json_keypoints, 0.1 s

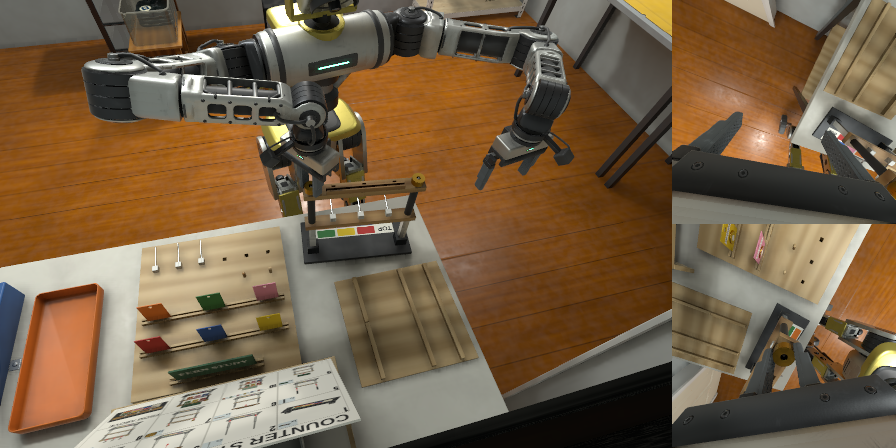R 327 -139 271, 0 0 -100, -90 -44 0, 27. L 444 278 253, 0 0 -100, 0 -100 0, 110. Base. Camera 824 -310 898, -51 24 -83, 39 92 3
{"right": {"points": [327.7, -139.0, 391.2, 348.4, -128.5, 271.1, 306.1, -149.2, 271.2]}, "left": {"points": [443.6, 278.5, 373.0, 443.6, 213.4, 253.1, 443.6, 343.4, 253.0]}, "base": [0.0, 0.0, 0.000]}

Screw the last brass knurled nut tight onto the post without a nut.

{"right": {"points": [327.5, -139.2, 391.4, 356.1, -127.9, 271.3, 298.2, -150.2, 271.5]}, "left": {"points": [443.6, 278.5, 373.1, 443.7, 213.4, 253.2, 443.7, 343.4, 253.1]}}
